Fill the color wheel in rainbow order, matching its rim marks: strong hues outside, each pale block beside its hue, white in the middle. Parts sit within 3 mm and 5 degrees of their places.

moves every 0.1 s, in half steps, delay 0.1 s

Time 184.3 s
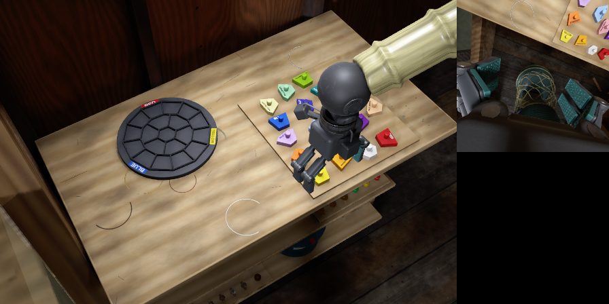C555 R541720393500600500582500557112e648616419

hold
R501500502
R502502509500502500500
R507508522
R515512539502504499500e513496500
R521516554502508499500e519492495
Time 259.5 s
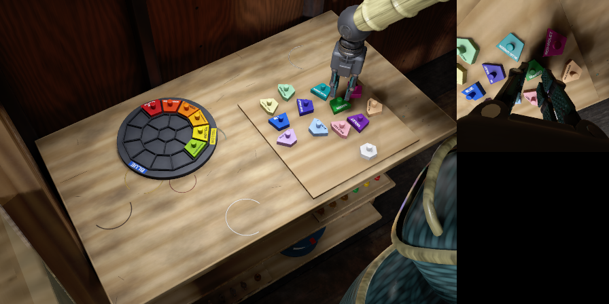C555 R568780498500600500594500466028e623633440

R497542499
R499530498
R499518498
R502508499
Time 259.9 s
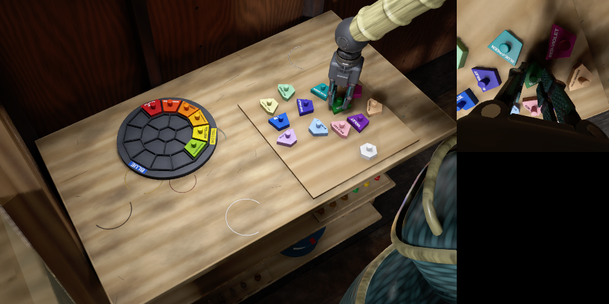C555 R568788498500600500594500466028e619636443

R500502500e505504504
Re506502501
hold
hold
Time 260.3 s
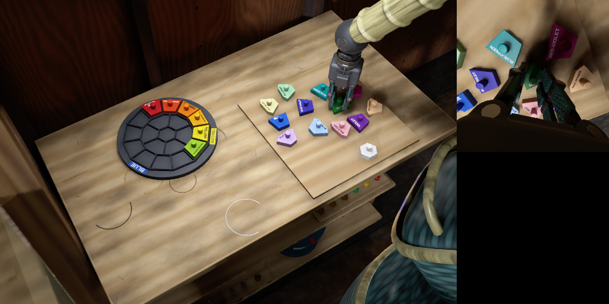C555 R568788498500600500594500466028e620637443

hold
R502500499500498500472
hold
hold
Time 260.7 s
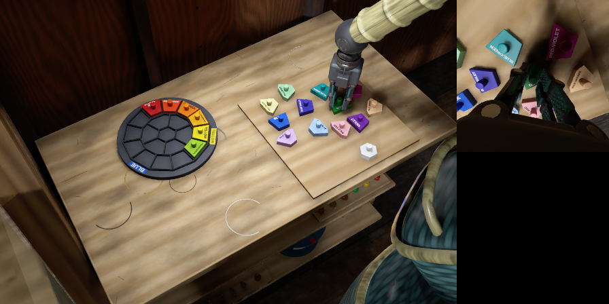C555 R568788498500600500594500466010e620637443

R497498499
R497492499
R499458498
R495426496e523466463
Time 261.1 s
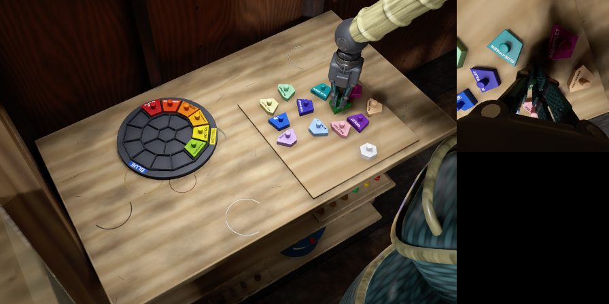C555 R568785498500600500594500466010e621635441

R466430484e500468467
R432456473e462478479
R409480464e438484486
R400486461e432490488
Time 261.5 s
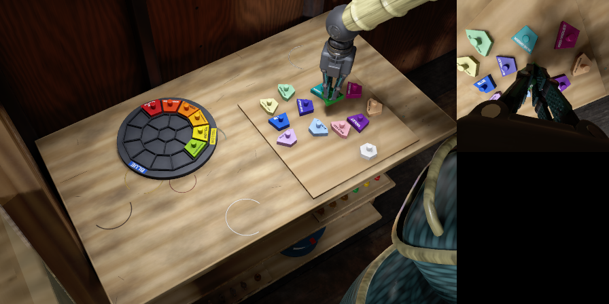C555 R555774493500600500594500467010e615629435

R398486457500502500500e430492489
R398490457e430494489
R398494457e430498489
R399496459
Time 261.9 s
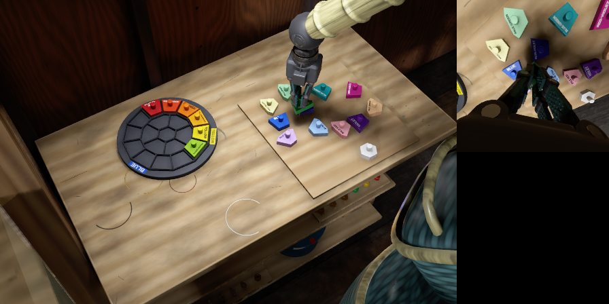C555 R533771484501600500594499466010e599628432

R398496458
R398498458
R399498459e432510488
R399500459e435512488
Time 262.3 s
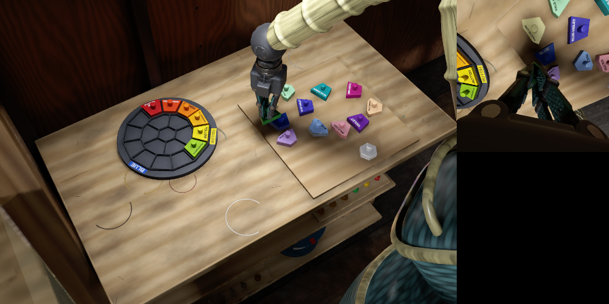C555 R510771474501600500594499466010e581629428

R399502459e431514486
R396502459e429516483
R396502459e429518480
R399504459e429520480
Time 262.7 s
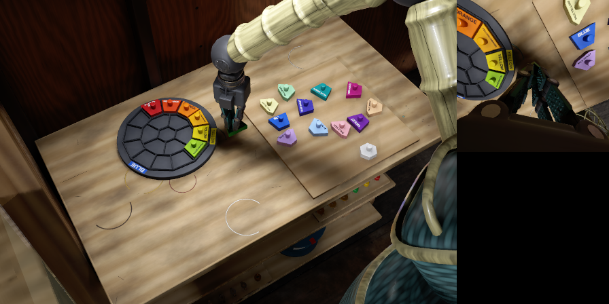C555 R487771465501600500594499466010e565632424

R399506459e432524480
R401508460e431528479
R408510463e436528480
R419510468e443526483
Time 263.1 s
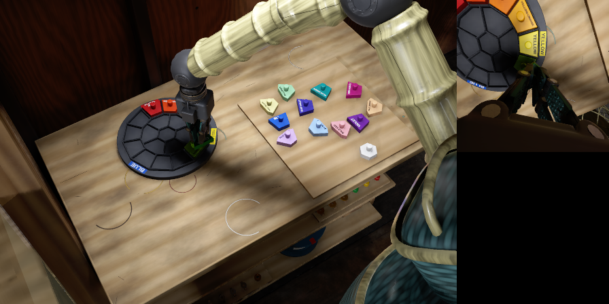C555 R466773456501600500594499466010e549638419

R440510475e459522489
R460510483
R480506492
hold
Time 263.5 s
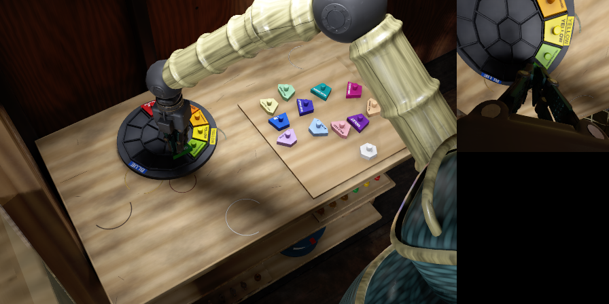C555 R456775452501600500594499466010e542642417

hold
hold
R500522500500508500500
R502542499500514500500
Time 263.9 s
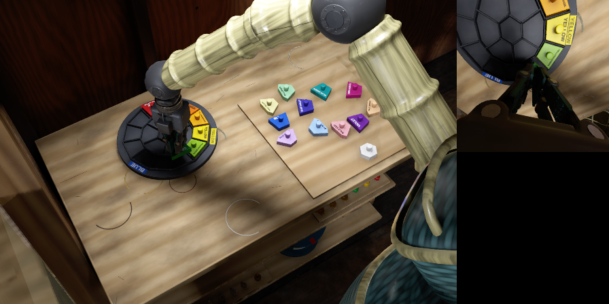C555 R456777452500600500593500463010e541643417

R502546499500510500500
R500534500
R500522500
R500514500
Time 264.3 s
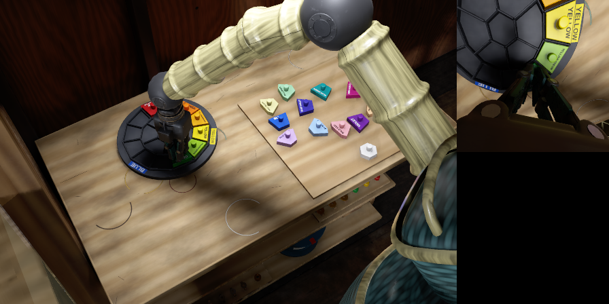C555 R456785452500600500591500459010e538647418

R500506500
hold
hold
R500500500500500500512
hold
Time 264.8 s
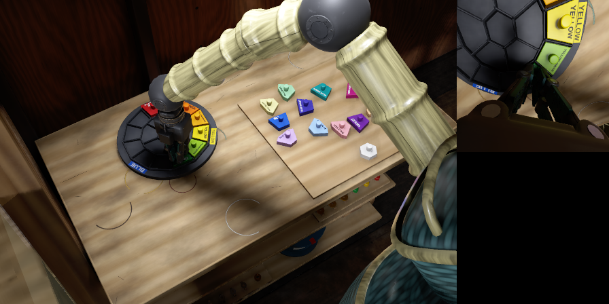C555 R456786452500600500591500459010e537647418

hold
hold
R499482498
R499450498e521474491
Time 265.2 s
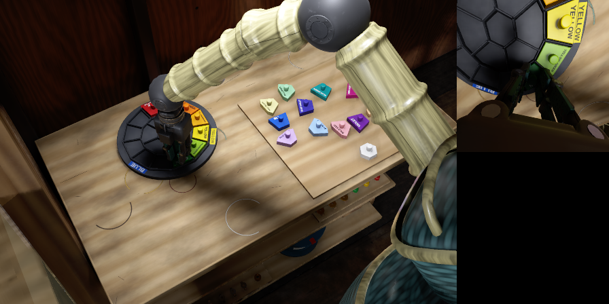C555 R456786452500600500591500459022e538647418

R518440509500502500506e537464497
R552458528e548468511
R575480544500500500500e559472523
R586490551500500500500e565476529
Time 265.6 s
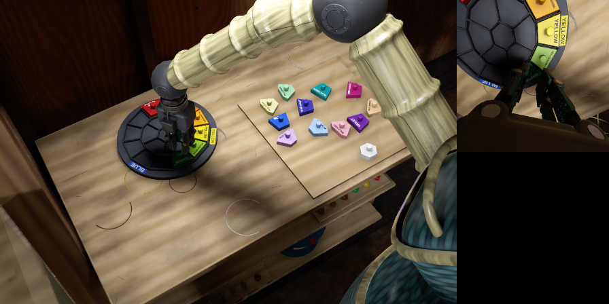C555 R463776457500600500591500459028e548639420

R593490554e566478528
R593492554e566480528
R591494555e565484529
R593496554e565486526
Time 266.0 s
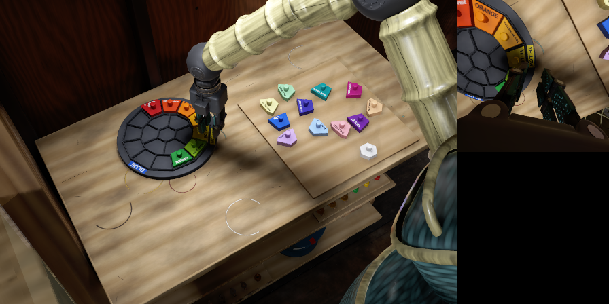C555 R483774468499600500591500459028e563635426

R595496552499502498500e565490526
R593496554e566490524
R593498554502502499500e566494524
R590500553e566496524
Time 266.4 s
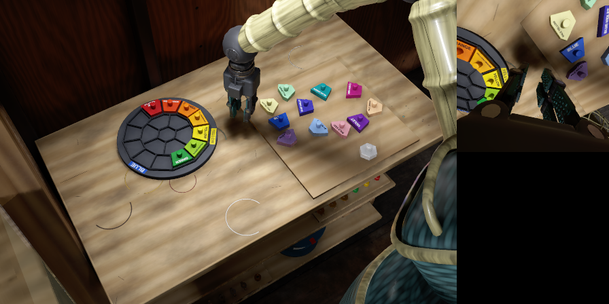C555 R504773480500600499591500458028e578633432

R590498553
R590500553
R593502554
R593502554e568506522
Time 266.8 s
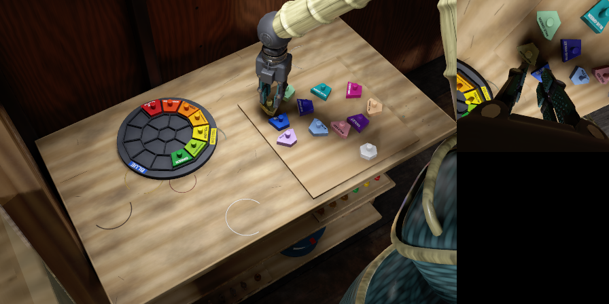C555 R524774492500600500590500457028e593633437

R592502552500502500500e568508522
R592506552e564510520
R586508551501502497500e558514519
R579508546
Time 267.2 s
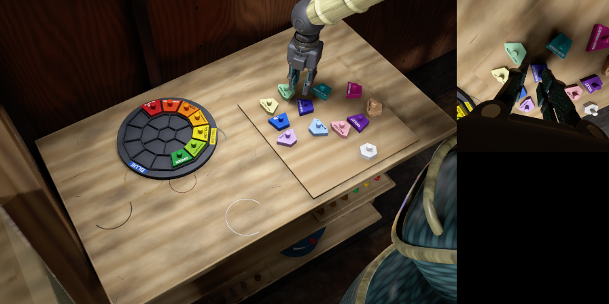C555 R545775504499600500590501456028e608636442

R564508539
R546508527
R526506514
R508502504
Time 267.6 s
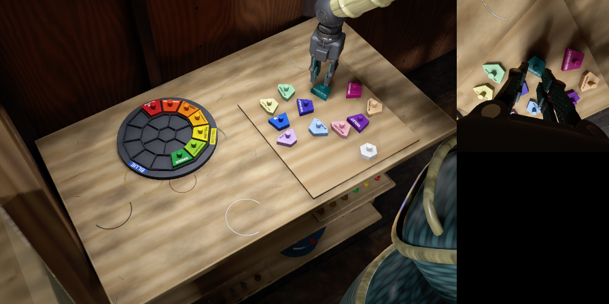C555 R558777512500600500590500456028e615638444

hold
hold
hold
hold
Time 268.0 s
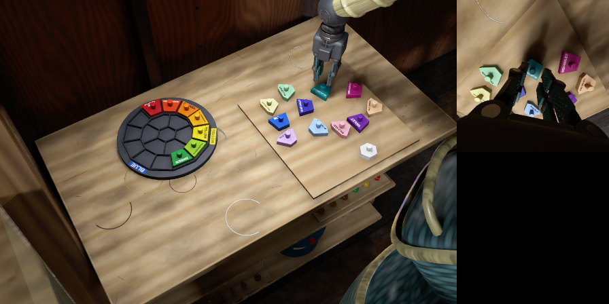C555 R558777512500600500590500456028e614638444

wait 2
R497522499
R497542499
R499546498
R500536500e497520517
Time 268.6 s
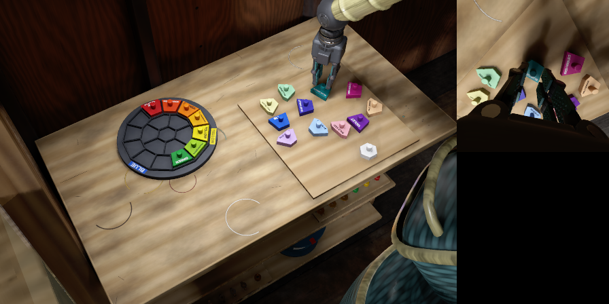C555 R558783512501600500590499456028e611641447

R499522498e502514513
R499514498e500508507
R500506500e499502503
hold
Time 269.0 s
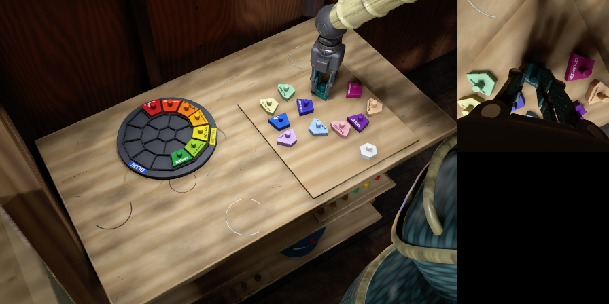C555 R558788512500600500590500456028e611643449

hold
hold
R499500498500500500472
hold
hold
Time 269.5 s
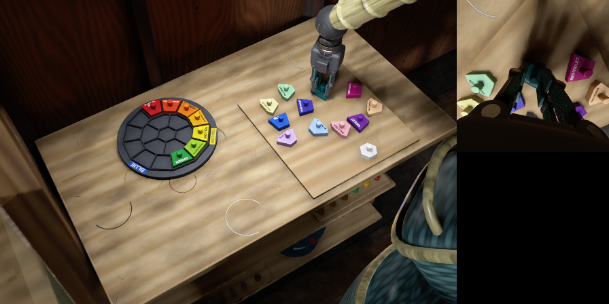C555 R558788512500600500590500456024e611643449

hold
R500492500
R500458500
R495426496
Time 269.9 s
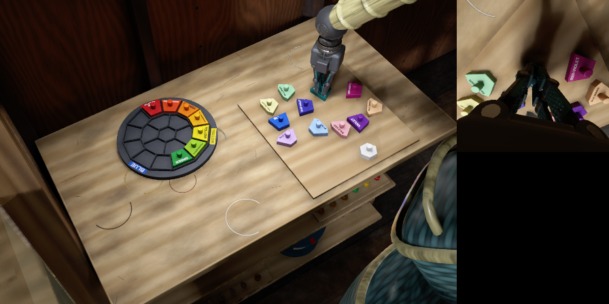C555 R558787512500600500590500456010e612641448

R468432480500494500500
R435458464500488500500e478478478
R415478455500484500500e458486484
R408484451500484500500e451490487
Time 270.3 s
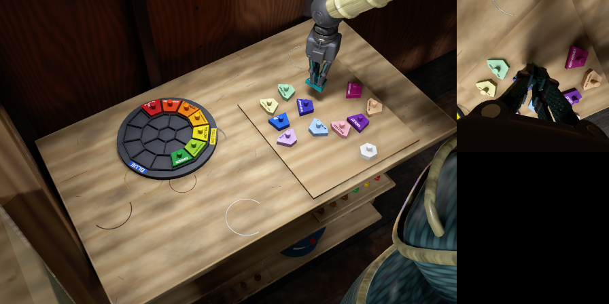C555 R548774507500600500592500461009e608635442

R405488447500486500500
R405492447498486501500
R406494449498484501500
R406494449498484501500e447502489
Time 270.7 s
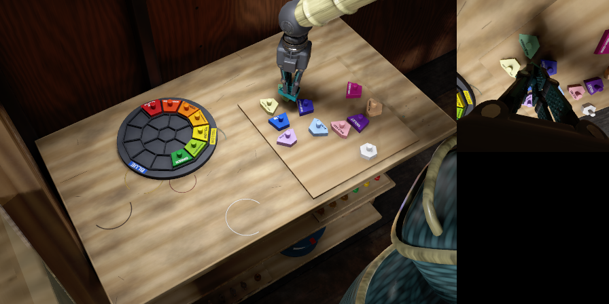C555 R528772496500600500596500472009e595634439

R405494448500484500500e448504491
R405496448501484502500
R406498449499486503500
R406500449498486501500
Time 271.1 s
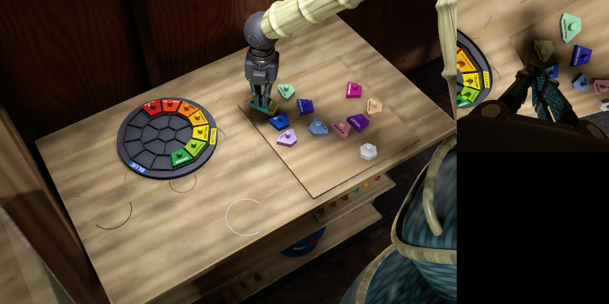C555 R507771484500600500599500484009e582635436

R404500449500484500500e439514488
R404502449500484500500
R406500449499484503500
R406502449499484503500
